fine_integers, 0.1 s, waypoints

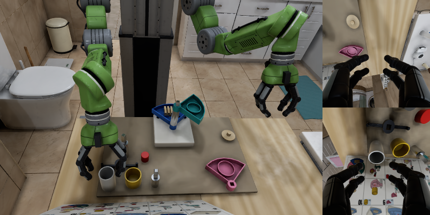R 657 -124 947, 37 4 -93, -9 100 0, 60, tips 18 -38 147, 18 38 147, -18 38 147, -18 -38 147. L 520 392 1049, 31 13 -94, 8 98 17, 35, tips 18 26 147, 18 -25 147, -18 -25 146, -18 25 146. Base. Camera 985 -21 1497, -72 9 -68, 6 100 7
65731,-12395,94728,-1267,27550,292,6002,1842,-3789,14681,1842,3813,14672,-1842,3813,14672,-1842,-3814,14672,52024,39198,104939,1487,28163,2182,3497,1793,2561,14659,1842,-2536,14690,-1842,-2512,14631,-1842,2515,14642,0,0,0

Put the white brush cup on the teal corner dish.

65795,-12243,93527,-1268,27549,290,5992,1842,-3717,14604,1842,3813,14699,-1842,3813,14699,-1842,-3814,14699,52027,39218,104932,1618,28125,2029,3491,1792,2603,14622,1842,-2594,14643,-1842,-2521,14625,-1842,2524,14637,67,-32,-6
